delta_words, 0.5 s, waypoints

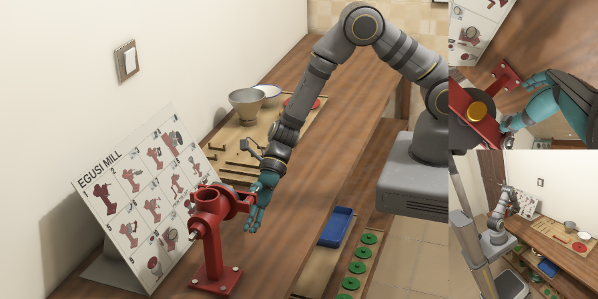R -6 788 1164, -42 0 -91, -6 100 3, 75, tips 15 -4 105, 18 83 105, 3 84 105. Base. Camera 909, -4 47 88, 100 8 0

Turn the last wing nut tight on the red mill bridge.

R right 3 down 4 near 2 tipaway 0 close 3t495503501i500500500m500500500 B500500500
